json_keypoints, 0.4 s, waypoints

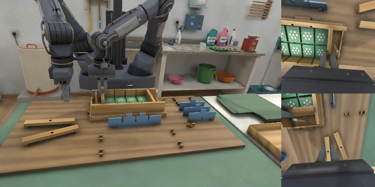R 502 -231 141, 0 0 -100, 100 1 0, 17. L 382 -103 103, 0 0 -100, 1 -100 0, 11. Base. Camera 1114 -108 452, -87 22 -43, 21 98 7
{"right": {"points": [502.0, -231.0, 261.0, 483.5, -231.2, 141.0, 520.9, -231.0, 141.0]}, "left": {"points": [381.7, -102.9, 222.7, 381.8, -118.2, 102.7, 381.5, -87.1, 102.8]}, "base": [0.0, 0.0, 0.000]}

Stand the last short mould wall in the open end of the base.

{"right": {"points": [502.0, -230.6, 261.2, 483.5, -230.9, 141.2, 520.9, -230.7, 141.3]}, "left": {"points": [381.8, -102.9, 212.7, 381.7, -112.7, 92.7, 381.6, -92.6, 92.8]}, "base": [0.2, 0.5, 0.000]}
